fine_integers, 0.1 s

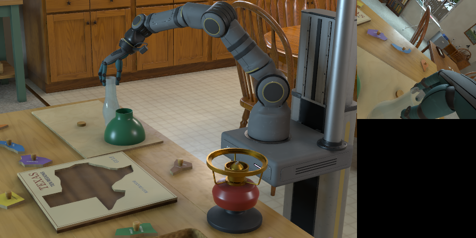R 414 -412 165, 3 -1 -100, 95 -30 3, 30, tips 14 23 107, 20 67 109, 2 65 110. Base. Camera 1151 1360 720, -46 -82 -34, -87 49 1
41401,-41152,16478,25160,18401,331,3022,1388,2324,10710,2016,6720,10857,236,6492,10957,0,0,0

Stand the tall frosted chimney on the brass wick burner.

41445,-41184,16325,25160,18407,325,1518,1199,4987,9883,1918,5611,10808,328,5185,10678,5,6,0
